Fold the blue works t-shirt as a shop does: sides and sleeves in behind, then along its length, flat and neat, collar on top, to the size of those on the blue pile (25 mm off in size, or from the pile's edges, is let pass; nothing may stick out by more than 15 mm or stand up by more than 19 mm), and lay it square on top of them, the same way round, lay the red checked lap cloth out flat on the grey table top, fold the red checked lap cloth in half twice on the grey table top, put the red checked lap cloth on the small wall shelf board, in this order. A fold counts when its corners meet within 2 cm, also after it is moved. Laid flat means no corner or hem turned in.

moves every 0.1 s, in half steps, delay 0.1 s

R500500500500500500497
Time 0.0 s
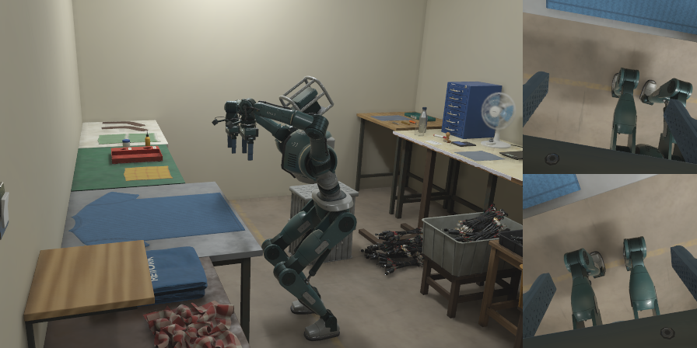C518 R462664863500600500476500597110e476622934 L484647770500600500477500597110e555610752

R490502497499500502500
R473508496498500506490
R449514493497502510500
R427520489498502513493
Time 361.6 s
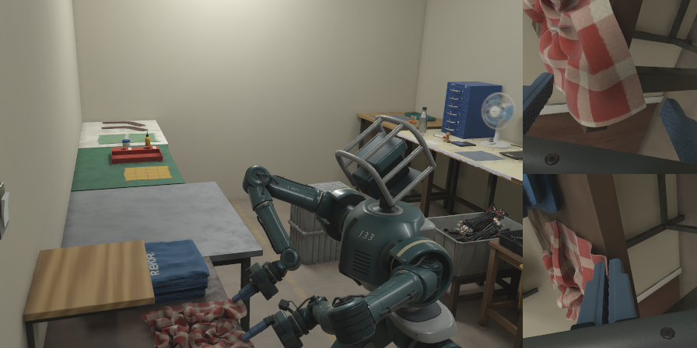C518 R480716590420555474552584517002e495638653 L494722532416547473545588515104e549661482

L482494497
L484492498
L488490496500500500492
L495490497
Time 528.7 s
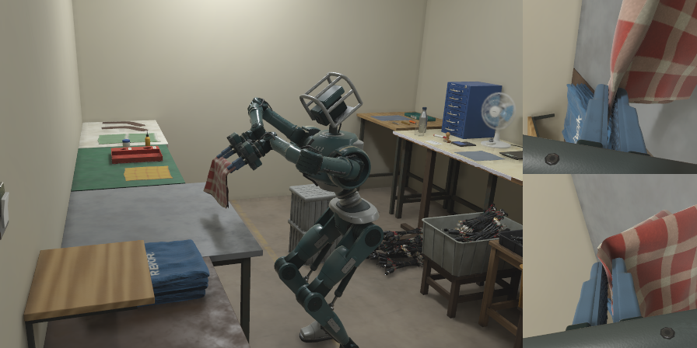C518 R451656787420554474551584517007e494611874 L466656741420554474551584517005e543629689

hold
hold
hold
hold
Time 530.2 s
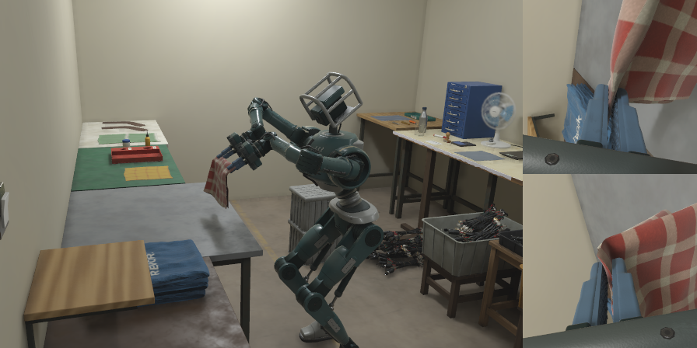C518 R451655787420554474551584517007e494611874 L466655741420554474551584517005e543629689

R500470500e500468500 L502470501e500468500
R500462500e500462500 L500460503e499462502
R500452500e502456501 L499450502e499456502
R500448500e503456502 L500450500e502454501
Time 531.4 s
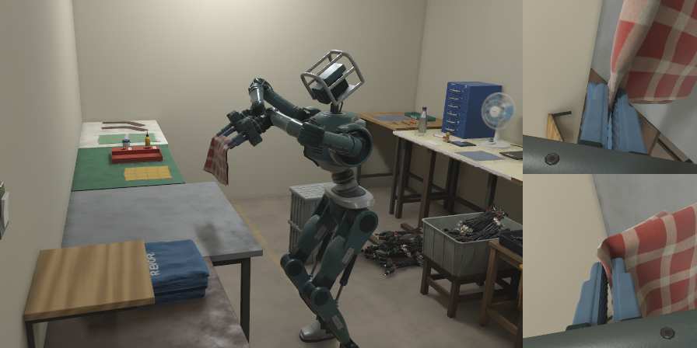C518 R451628787420554474551584517007e494585874 L466628741420554474551584517005e543602689

R500460500e500460500 L500462500e500460500
R500462500e500462500 L500462500e500460500
R500462500e500462500 L500460500e500460500
R500462500e500462500 L500462500e500462500
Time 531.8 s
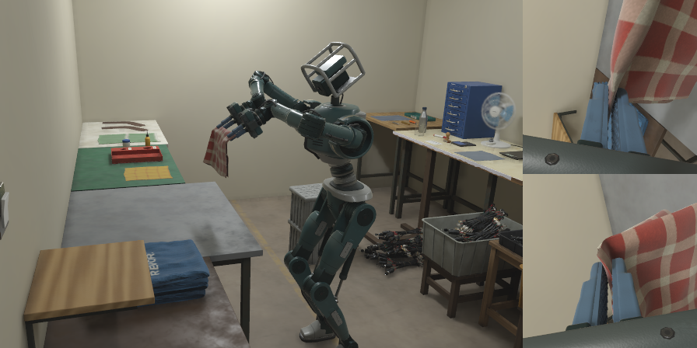C518 R451621787420554474551584517007e494578875 L465621741420554474551584517005e543596689

R500464500e500462500 L500464500e500462500
R500464500e500462500 L500464500e500464500
R500468500e497464500 L500468500e498466499
R500478500e496470499 L500478500e498470499
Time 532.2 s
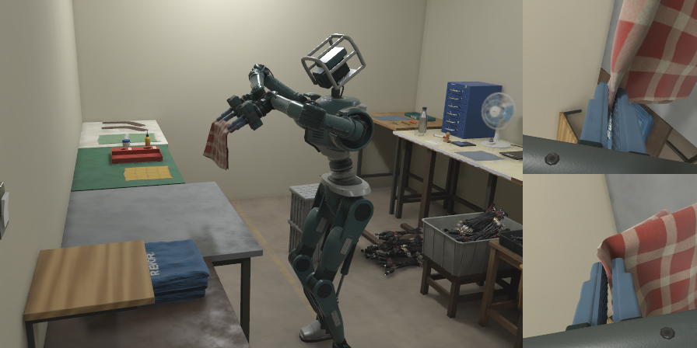C518 R451612787420554474551584517007e494570874 L465612741420554474551584517005e543588689

R500492500
hold
R500500500
hold
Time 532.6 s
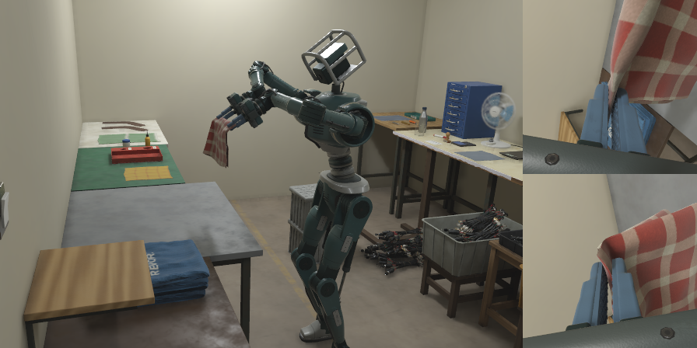C518 R451611787420554474551584517007e494566874 L465611741420554474551584516005e543584689

hold
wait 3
B500501500
B500503500
B501505500
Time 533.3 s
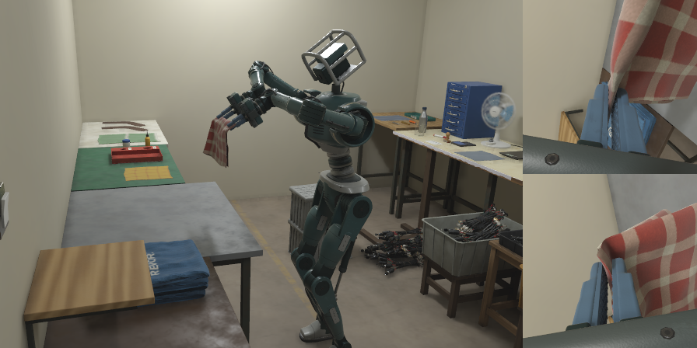C518 R451611787420554474551584517007e494566874 L465611741420554474551584516005e543584689

B501507500
B501510500
B502512500
B502514500
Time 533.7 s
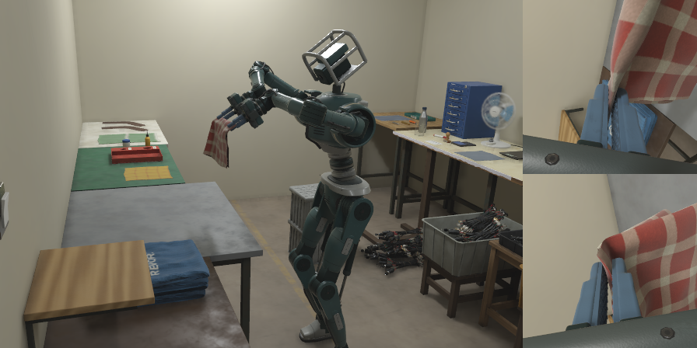C518 R452611783420554474551584517007e494566871 L466611737420554474551584516005e544584686

B503516500
B503519500
B503521500
B503522500
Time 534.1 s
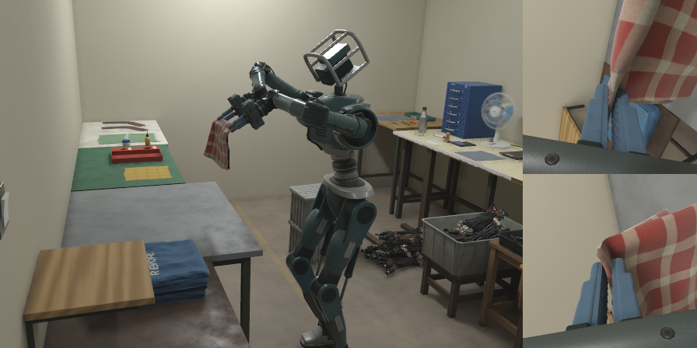C518 R453611776420554474551584517007e495566864 L467611730420554474551584516005e545584679

B504524500
B504526500
B504528500
B504529500
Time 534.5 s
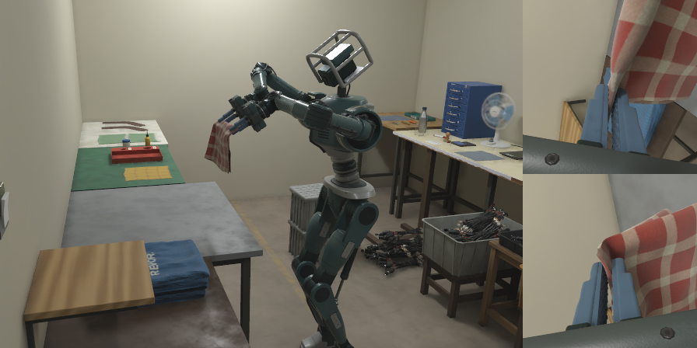C518 R455611764420554474551584517007e498566851 L469611717420554474551584517005e547584665

B505530500
B505532500
B505533501
B505535501
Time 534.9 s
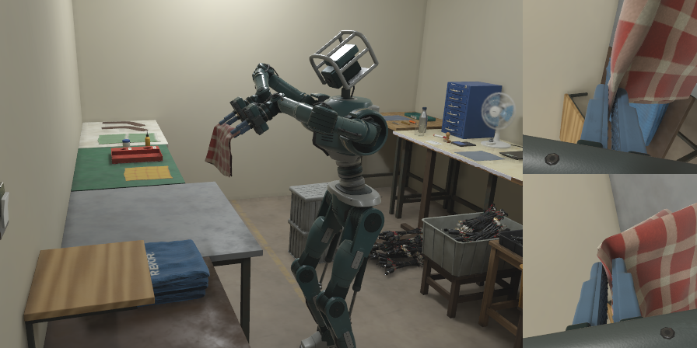C518 R457611752420554474551584517007e499566841 L471611706420554474551584516005e549584655

B505536500
B505537500
B506537500
B506538500
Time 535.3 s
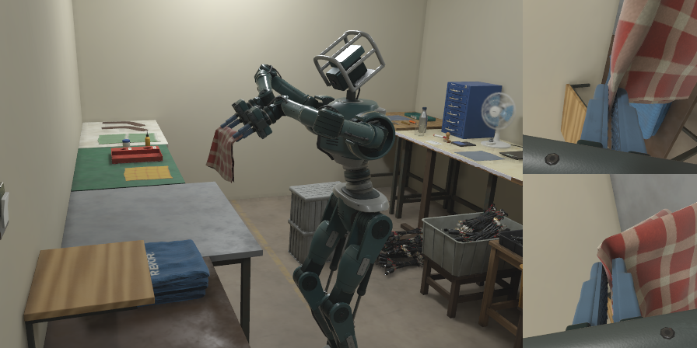C518 R460611735420554474551584517007e502566825 L474611689420554474551584517005e552584639

B506538500
B506539500
B506540500
B506541500
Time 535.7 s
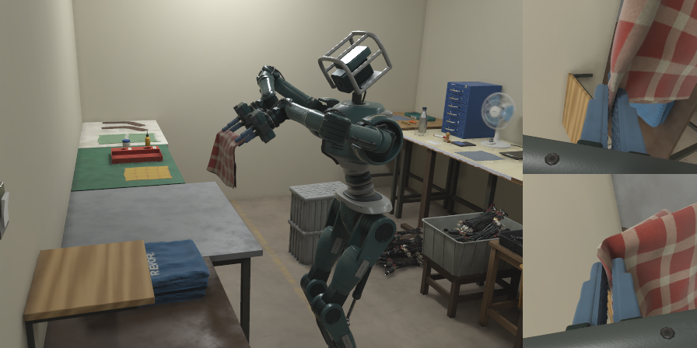C518 R462611719420554474551584517007e505566808 L477611673420554474551584517005e554584623

B506541500
B506540500
B506540500
B506540500
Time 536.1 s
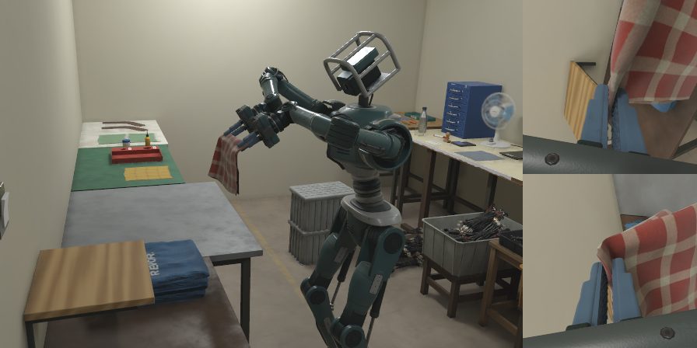C518 R466611701420554474551584517007e508566790 L480611655420554474551584517005e557584605

B506539500
B506539501
B506538501
B506538500
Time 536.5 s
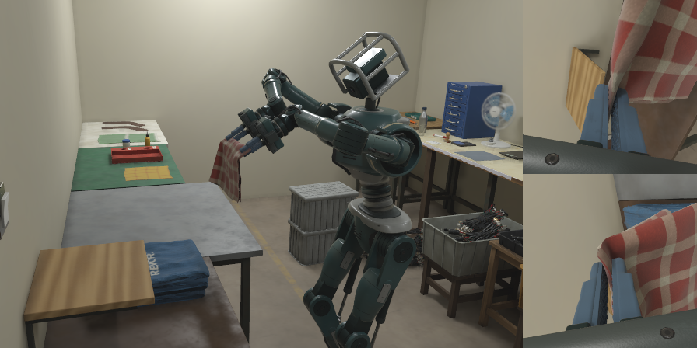C518 R468611684420554474551584517007e511566773 L483611637420554474551584517005e560584588

B505537500
B505536500
B505535500
B505534500
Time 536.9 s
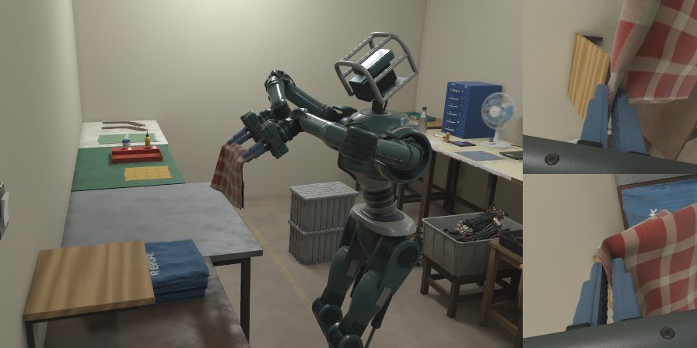C518 R471611667420554474551584517007e513566757 L486611621420554474551584517005e563584571

B505532500
B505530500
B505529500
B504528500
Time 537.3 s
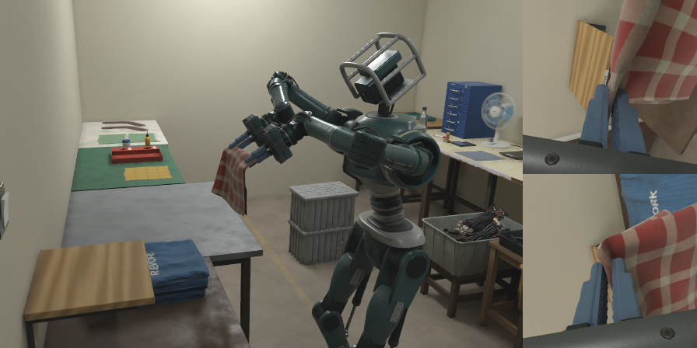C518 R473611654420554474551584517007e516566743 L488611608420554474551584517005e566584557

B504526500
B503524500
B503522500
B503520500
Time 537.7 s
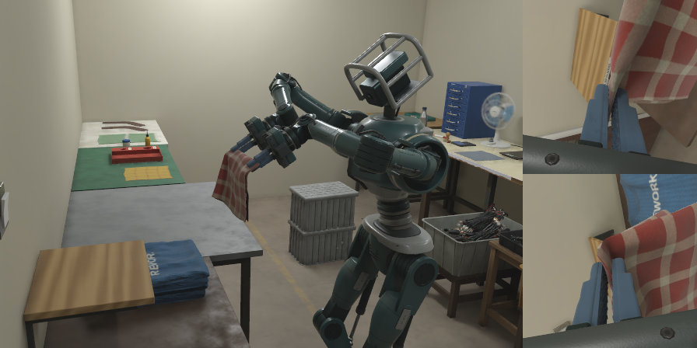C518 R475611642420554474551584517007e518566731 L490611596420554474551584517005e568584546

B503518500
B503516500
B502514500
B502513500
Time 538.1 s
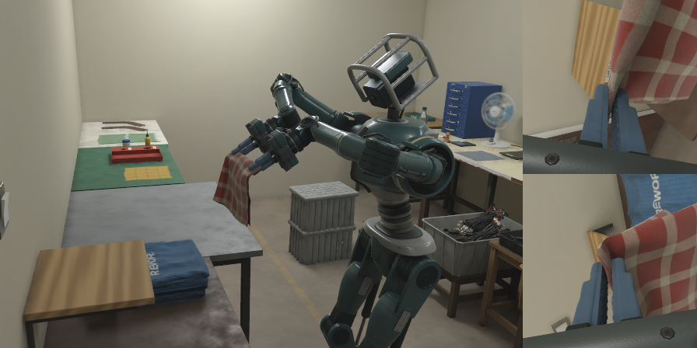C518 R477611634420554474551584517007e519566721 L491611588420554474551584517005e569584536

B501510500
B501508500
B501505500
B501503500
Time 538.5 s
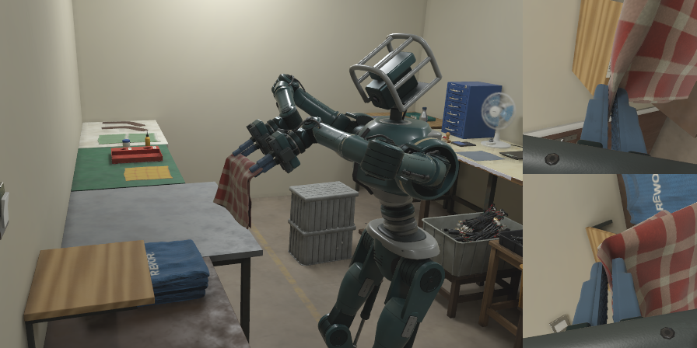C518 R477611631420554474551584517007e520566718 L492611585420554474551584517005e570584533

B501502500
B507504500
B517508500
B528513500
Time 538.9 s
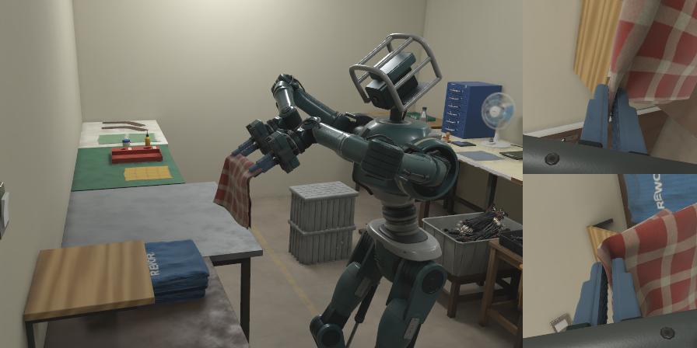C518 R476610628420553474551585517007e517566715 L490610582420553474551585516005e567584530

L495504497501500498500 B537518500
B545521500
B552525500
B556527500
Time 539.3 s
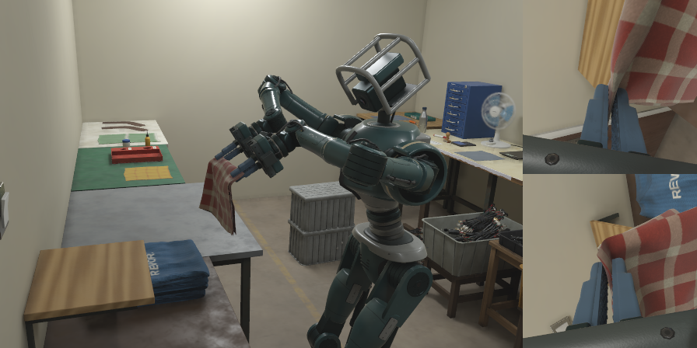C518 R462610616420554474551584517007e507566705 L477610570420554474551584517005e557584520

B559528500
L500500497 B559528500
B557527500
B553525500
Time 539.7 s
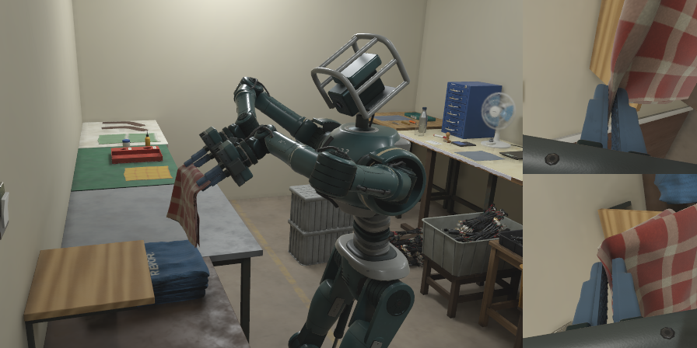C518 R441611596420554474551584517007e487566686 L456611550420554474551584517005e536584500

B547522500
B540519500
B531515500
B521510500
